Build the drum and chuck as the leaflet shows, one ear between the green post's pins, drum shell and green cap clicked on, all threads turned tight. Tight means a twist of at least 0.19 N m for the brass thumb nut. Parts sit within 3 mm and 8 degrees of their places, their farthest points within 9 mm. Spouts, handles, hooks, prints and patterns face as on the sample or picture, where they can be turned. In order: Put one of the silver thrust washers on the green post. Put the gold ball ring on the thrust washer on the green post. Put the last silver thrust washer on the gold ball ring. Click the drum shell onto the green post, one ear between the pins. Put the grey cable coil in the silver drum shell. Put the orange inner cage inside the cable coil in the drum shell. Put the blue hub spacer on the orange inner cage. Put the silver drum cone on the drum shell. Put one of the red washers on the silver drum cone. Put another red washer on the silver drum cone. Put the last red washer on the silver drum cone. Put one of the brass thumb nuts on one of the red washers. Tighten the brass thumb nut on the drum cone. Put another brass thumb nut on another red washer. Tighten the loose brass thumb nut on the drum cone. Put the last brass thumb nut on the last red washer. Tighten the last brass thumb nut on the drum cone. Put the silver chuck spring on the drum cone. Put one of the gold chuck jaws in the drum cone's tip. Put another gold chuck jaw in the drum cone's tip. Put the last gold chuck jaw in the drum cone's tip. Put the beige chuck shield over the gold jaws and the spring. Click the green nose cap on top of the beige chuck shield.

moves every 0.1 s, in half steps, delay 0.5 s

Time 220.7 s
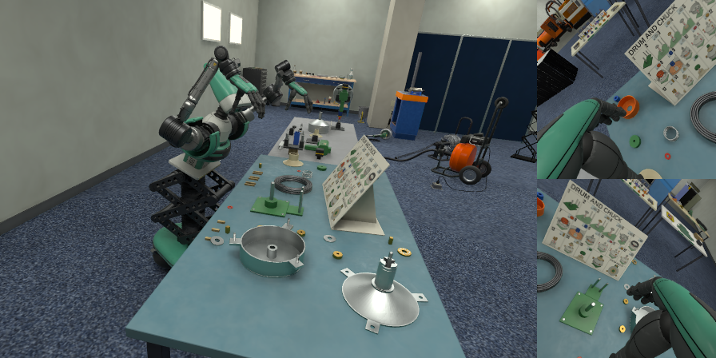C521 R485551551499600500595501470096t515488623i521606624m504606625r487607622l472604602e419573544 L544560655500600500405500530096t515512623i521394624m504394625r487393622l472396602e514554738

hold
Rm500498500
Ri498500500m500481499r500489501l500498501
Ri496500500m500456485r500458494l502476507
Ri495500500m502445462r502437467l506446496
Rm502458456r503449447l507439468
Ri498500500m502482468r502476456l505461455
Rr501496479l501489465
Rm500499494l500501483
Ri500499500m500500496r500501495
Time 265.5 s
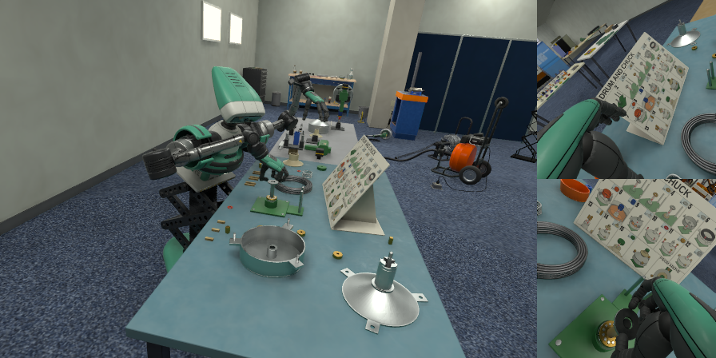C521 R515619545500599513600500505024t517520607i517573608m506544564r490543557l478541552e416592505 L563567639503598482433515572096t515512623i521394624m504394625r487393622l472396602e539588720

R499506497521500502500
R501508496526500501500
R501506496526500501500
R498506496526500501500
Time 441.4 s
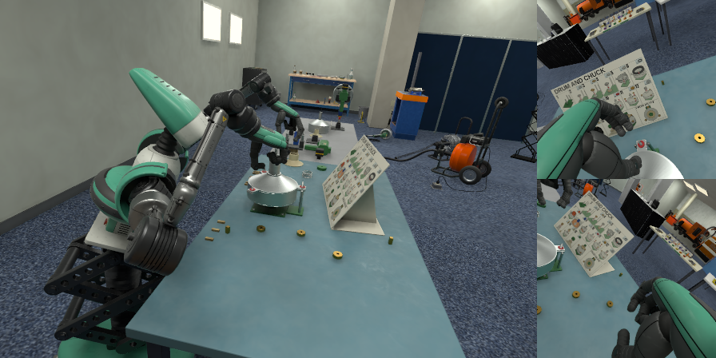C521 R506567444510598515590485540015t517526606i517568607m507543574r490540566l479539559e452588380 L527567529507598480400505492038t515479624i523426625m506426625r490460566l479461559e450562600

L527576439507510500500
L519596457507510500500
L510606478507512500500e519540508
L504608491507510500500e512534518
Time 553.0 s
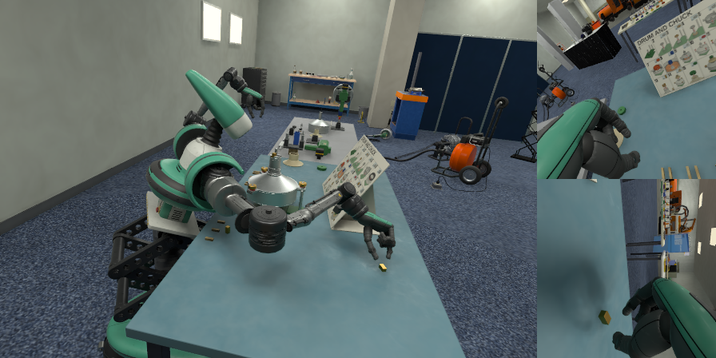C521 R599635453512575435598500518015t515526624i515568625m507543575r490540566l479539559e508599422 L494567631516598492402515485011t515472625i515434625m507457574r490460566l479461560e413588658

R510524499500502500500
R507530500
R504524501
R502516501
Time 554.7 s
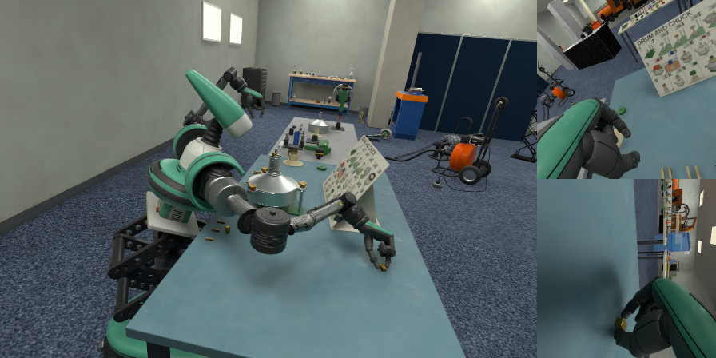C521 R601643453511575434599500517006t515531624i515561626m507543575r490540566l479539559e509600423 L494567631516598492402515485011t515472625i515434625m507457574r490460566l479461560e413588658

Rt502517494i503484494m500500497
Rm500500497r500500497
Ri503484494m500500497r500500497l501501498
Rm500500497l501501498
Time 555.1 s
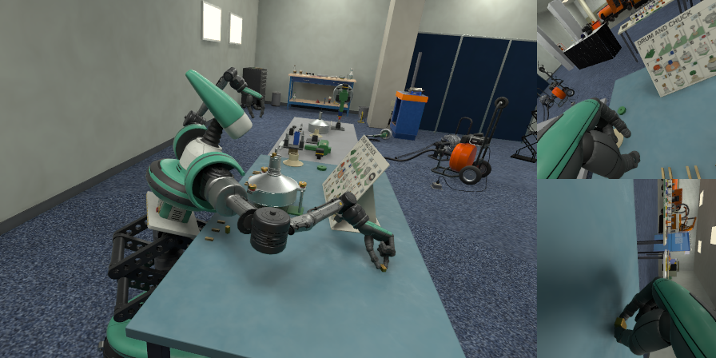C521 R601642453511575434599500517002t515533625i516557626m506543575r490540566l479539559e509600423 L494567631516598492402515485011t515472625i515434625m507457574r490460566l479461560e413588658

Rm500500497r500500497l501501498
Rm500500497r500501497l500500498
hold
R500494500t502516494m500500497r500501497l500500498
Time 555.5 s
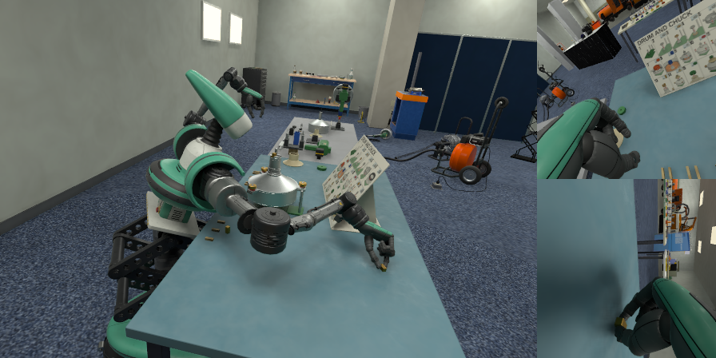C521 R601643453511575434599500517000t515534624i517556625m507543572r490540563l479539557e509600423 L494567631516598492402515485011t515472625i515434625m507457574r490460566l479461560e413588658

R498486499
R499480497513500502500
R501480496526500505500m500501498r500501499l500501499
R502484494531500504500
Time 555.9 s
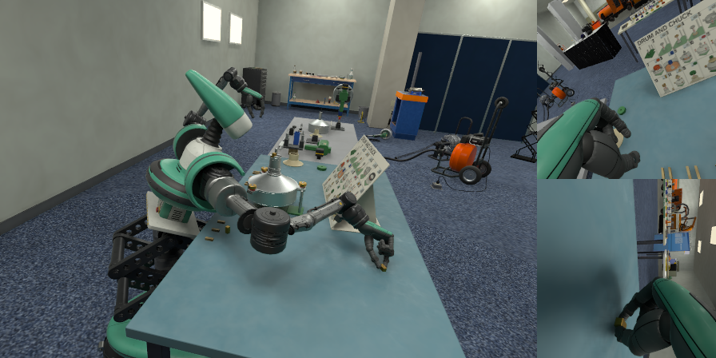C521 R601642453511575434599500517000t515534624i517556625m507543567r490540559l479540554e509600423 L494567631516598492402515485011t515472625i515434625m507457574r490460566l479461560e413588658

R500490493531500504500
R500492493533500505500t503516495m500501499r500501499l500501499
R500492493532500507500
R502492494532500507500
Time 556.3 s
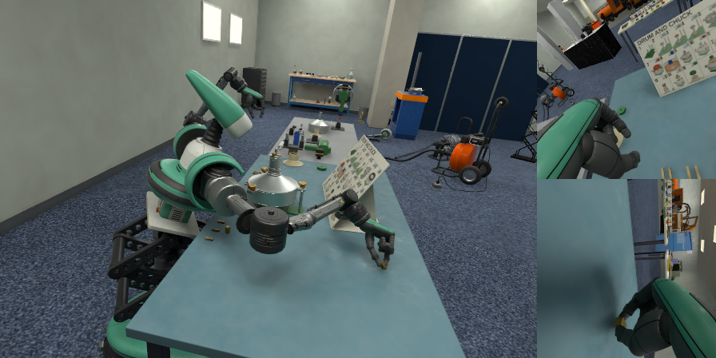C521 R601640453510579439599500517000t515535624i518556626m507543565r490541557l479540552e509600422 L494567631516598492402515485011t515472625i515434625m507457574r490460566l479461560e413588658

R502494494531500504500
R500496493531500504500
R500496493533500505500
R500496493533500505500
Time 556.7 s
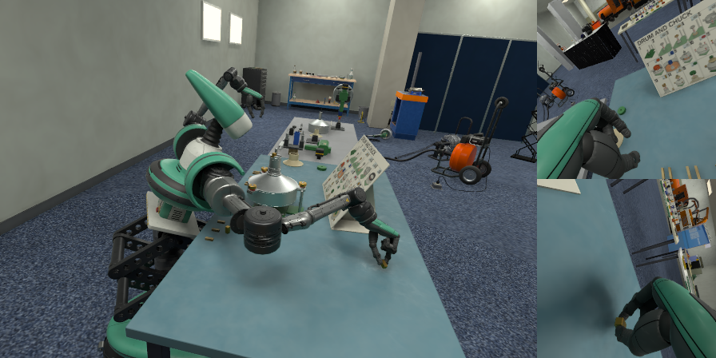C521 R601638452507591459599500516001t515535624i518556626m507545563r490542556l478542551e505598420 L494567631516598492402515485011t515472625i515434625m507457574r490460566l479461560e413588658

R500498493532500507500
R500498493530500506500
R502498494531500504500
R500500493533500505500
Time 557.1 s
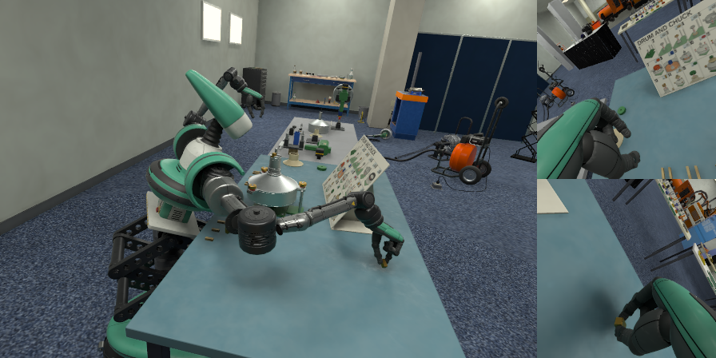C521 R601638452504598479599500517001t515535624i518556626m507545562r490542556l478542551e501598418 L494567631516598492402515485011t515472625i515434625m507457574r490460566l479461560e413588658

R500500493532500507500t504516494
R500500493530500506500
R500502493531500504500
R500502493533500505500
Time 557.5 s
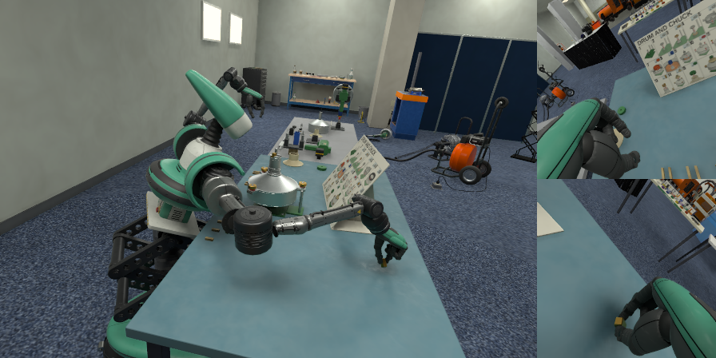C521 R601637452499600505599500516001t515535624i518556626m507545562r490542556l478542551e499597417 L494567631516598492402515485011t515472625i515434625m507457574r490460566l479461560e413588658

R501502496533500505500
R501504496533500505500
R501506496532500507500
R501504496532500507500
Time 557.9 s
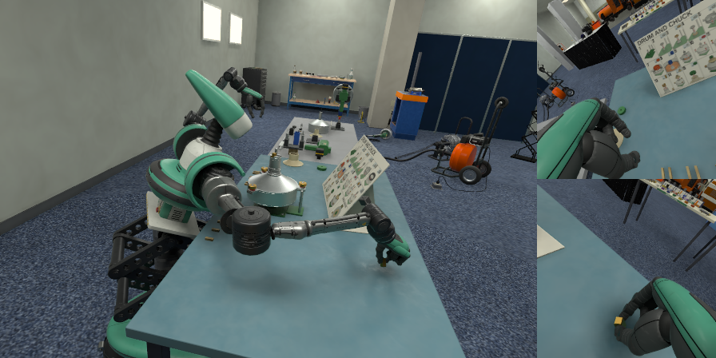C521 R601637452496597526599500517001t516535624i518556626m507545562r490542556l478542551e498597416 L494567631516598492402515485011t515472625i515434625m507457574r490460566l479461560e413588658

R501504496531500504500
R498506496531500504500
R499508497530500506500
R499512497519500503500
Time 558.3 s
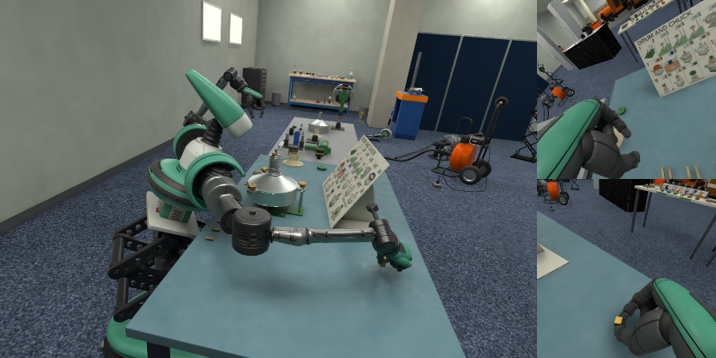C521 R601638451492586551599500516001t517535624i518556626m507545562r490542556l478542551e498598416 L494567631516598492402515485011t515472625i515434625m507457574r490460566l479461560e413588658

R501516498
R500510500
hold
hold
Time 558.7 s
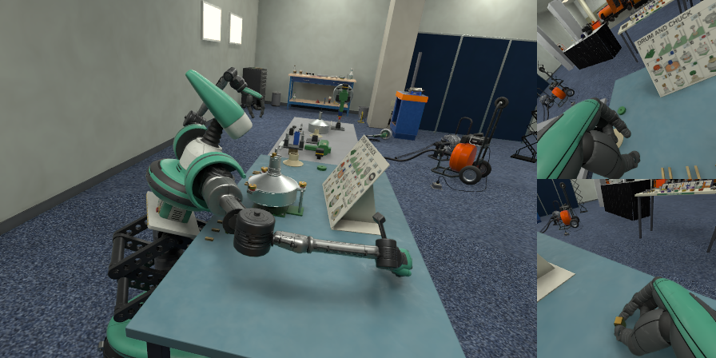C521 R601638451489573567599499516001t517535624i518556626m507545562r490542556l478542551e499599417 L494567631516598492402515485011t515472625i515434625m507457574r490460566l479461560e413588658

hold
hold
R497502501
hold
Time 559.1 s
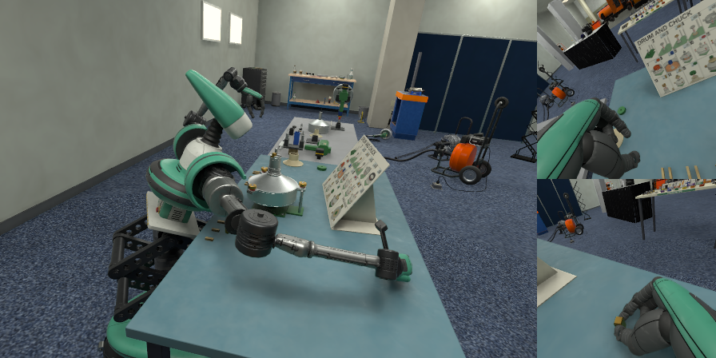C521 R601640451488567573599499516001t517535624i518556626m507545562r490542556l478542551e501600418 L494567631516598492402515485011t515472625i515434625m507457574r490460566l479461560e413588658

R500502500
hold
R500502500
R500504500
R500508500
R500510500
R500500500
